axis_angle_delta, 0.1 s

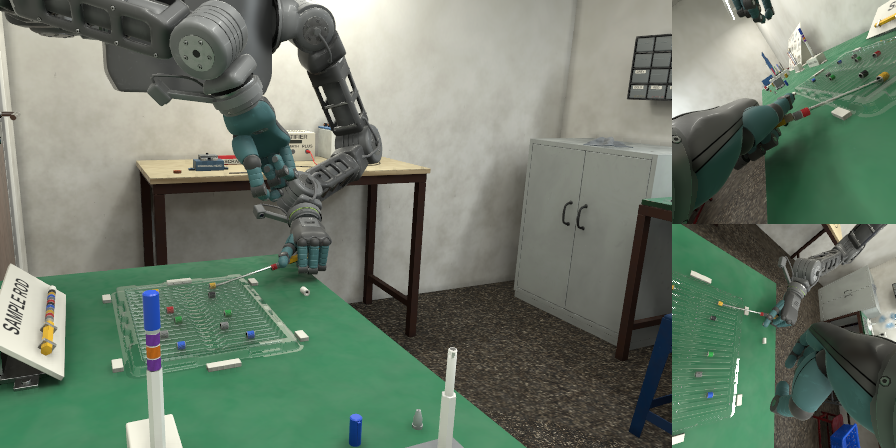R 541 8 175, 37 18 -91, -78 59 -20, 12, tips 17 28 106, 17 66 107, 6 44 74, -10 40 66. L 390 118 -13, 40 -11 -91, -90 13 -41, 0, tips 64 -96 80, 23 -47 56, 5 -45 53, -12 -43 47. Base. Camera 1255 -224 328, -88 40 -23, 41 91 3

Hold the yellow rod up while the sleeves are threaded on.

right position: 0.0 0.0 0.0; gripper: 1.2; thumb: 0.0 0.0 0.0; index: 0.0 0.0 0.0; middle: 0.0 -0.1 0.0; ring: 0.0 0.0 0.0
left position: 0.0 -0.6 0.1; rotation: -0.90 -0.16 -0.40 0.1; thumb: 0.0 0.0 0.0; index: 0.0 -0.3 -0.1; middle: 0.0 -0.3 -0.1; ring: 0.0 -0.3 -0.1
base: 0.0 0.0 0.0
